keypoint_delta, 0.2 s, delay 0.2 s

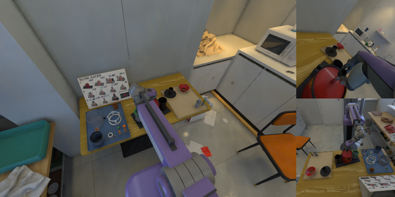R 29 722 641, 15 98 9, 83 -17 53, 15, tips 16 31 122, 24 63 123, 7 60 122, -8 29 64, -17 31 57. Base. Head -20 49. Camera 1672, 0 75 66, 100 0 0

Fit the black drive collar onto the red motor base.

R505516496502499508478505493t501509497i499495499m500498500r500500499l501500501 B500500500
